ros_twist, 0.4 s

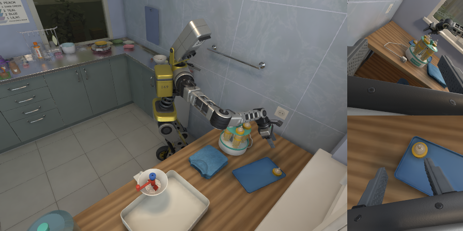R 521 -497 199, 49 -38 -78, -61 -79 -1, 58. L 251 307 305, 62 -78 -7, -70 -60 40, 110. Base. Camera -206 -1149 988, 15 77 -62, 99 -16 3

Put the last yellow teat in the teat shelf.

right_twist: {linear: {x: 0.095, y: -0.170, z: -0.111}, angular: {x: -0.09, y: -0.07, z: 0.28}}
right_gripper: {position: 0.058}
left_twist: {linear: {x: 0.000, y: 0.000, z: 0.000}, angular: {x: 0.00, y: 0.00, z: 0.00}}
left_gripper: {position: 0.110}
cmd_vel: {linear: {x: 0.000, y: 0.000}, angular: {z: 0.000}}
